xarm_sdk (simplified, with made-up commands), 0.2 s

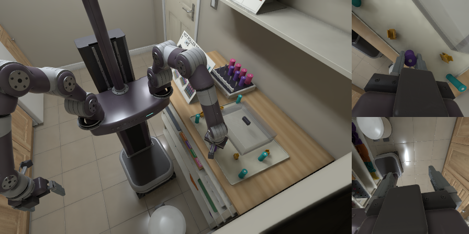R 322 -433 142, 0 0 -100, 0 -100 0, 94. L 431 292 56, -13 26 -96, 89 46 0, 31. Base. Camera 705 -101 840, -53 31 -79, 51 86 0
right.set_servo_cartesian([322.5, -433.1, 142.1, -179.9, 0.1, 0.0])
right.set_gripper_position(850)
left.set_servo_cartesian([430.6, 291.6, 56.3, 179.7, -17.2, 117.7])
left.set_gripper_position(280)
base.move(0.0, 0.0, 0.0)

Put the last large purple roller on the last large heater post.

right.set_servo_cartesian([322.6, -433.0, 142.1, -180.0, 0.1, 0.0])
left.set_servo_cartesian([430.7, 291.7, 65.6, 179.8, -17.1, 117.7])
left.set_gripper_position(0)
